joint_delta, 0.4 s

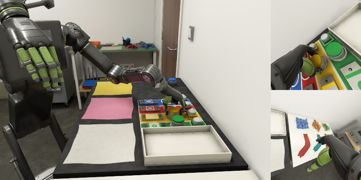R joints 95 41 -66 102 -112 97 -125, 528 -172 350, 0 0 -100, 100 0 0, 96, tips 15 -12 123, 21 106 124, 4 106 125, -13 107 122, -28 104 102. L joints 36 26 -19 80 3 -84 51, 597 363 41, 2 2 -100, -75 -66 -3, 49, tips 16 -14 125, 24 -78 126, 6 -77 125, -10 -43 56, -22 -42 51. Torso joints 465. Base. Camera 978 -369 494, -60 70 -38, 77 64 -2

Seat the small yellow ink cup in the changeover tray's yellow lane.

R500500500501500500500500 L499500500500499501501502t500502500i500498500m500498500r500500501l500500500 B500500500
